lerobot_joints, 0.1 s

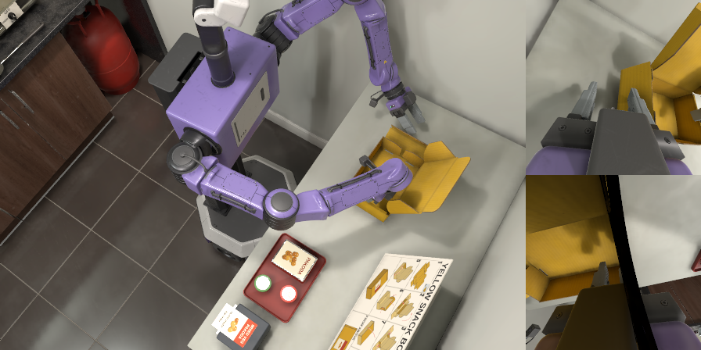R joints 88 4 81 58 -41 -109 97, 530 11 85, -22 0 -98, -15 -99 4, 23. L joints 138 26 -8 118 -58 40 14, 557 303 93, 77 -28 -57, -12 -95 30, 58. Torso joints 779. Base. Camera 607 -582 1531, -26 31 -91, 87 50 -8
{"right_j1.pos": 88.4, "right_j2.pos": 4.2, "right_j3.pos": 81.4, "right_j4.pos": 58.3, "right_j5.pos": -41.4, "right_j6.pos": -109.1, "right_j7.pos": 96.9, "right_grip.pos": 24, "left_j1.pos": 138.2, "left_j2.pos": 26.2, "left_j3.pos": -8.3, "left_j4.pos": 117.9, "left_j5.pos": -58.0, "left_j6.pos": 40.0, "left_j7.pos": 13.8, "left_grip.pos": 61, "t1.pos": 779.1, "forward.pos": 0.0, "left.pos": 0.0, "turn_left.pos": 0.0}

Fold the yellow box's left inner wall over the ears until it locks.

{"right_j1.pos": 86.5, "right_j2.pos": 3.8, "right_j3.pos": 81.6, "right_j4.pos": 56.3, "right_j5.pos": -41.9, "right_j6.pos": -108.1, "right_j7.pos": 94.7, "right_grip.pos": 24, "left_j1.pos": 131.9, "left_j2.pos": 36.2, "left_j3.pos": -2.6, "left_j4.pos": 113.5, "left_j5.pos": -69.5, "left_j6.pos": 39.4, "left_j7.pos": 24.3, "left_grip.pos": 62, "t1.pos": 777.9, "forward.pos": 0.0, "left.pos": 0.0, "turn_left.pos": 0.0}
